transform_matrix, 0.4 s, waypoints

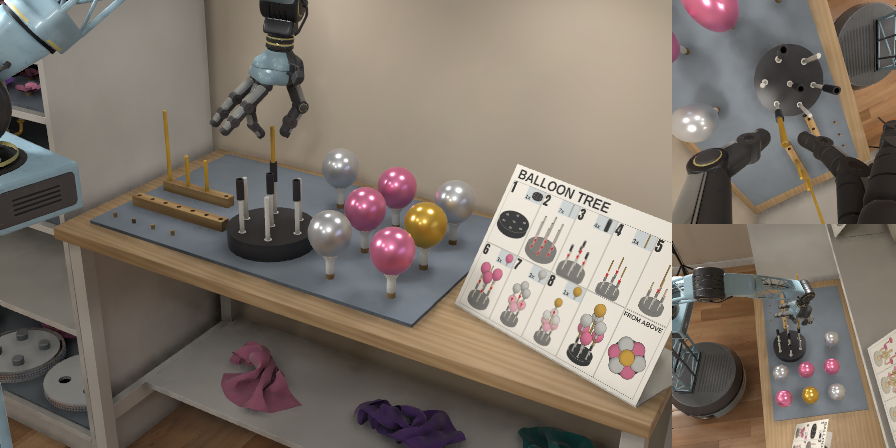R 755 44 253, -10 5 -99, -94 33 11, 36, tips 0 -30 176, 30 124 158, 0 29 178, -30 123 158. Camera -535 -1323 910, 67 61 -43, 68 -74 0
matrix: -0.338 -0.936 -0.103 0.755 -0.941 0.334 0.047 0.044 -0.010 0.113 -0.994 0.253; gripper: 0.036; thumb: 0.000 -0.030 0.176; index: 0.030 0.124 0.158; middle: 0.000 0.029 0.178; ring: -0.030 0.123 0.158

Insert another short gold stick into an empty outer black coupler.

matrix: -0.338 -0.936 -0.103 0.755 -0.941 0.334 0.047 0.052 -0.010 0.113 -0.994 0.286; thumb: 0.000 -0.031 0.176; index: 0.030 0.125 0.157; middle: 0.000 0.028 0.178; ring: -0.030 0.125 0.158
